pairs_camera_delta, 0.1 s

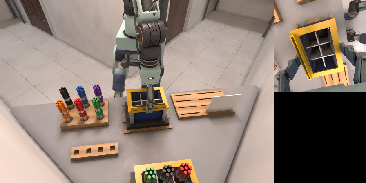R 38 27 659, 0 68 73, -12 -73 68, 115. Base. Camera 625, 0 -68 -73

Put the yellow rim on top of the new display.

position x=+0 y=+2 z=+2 rotation rx=-0.1 ry=+0.0 rz=+0.0 grip=-9 | base forward=+0 left=+0 turn_left=+0.0
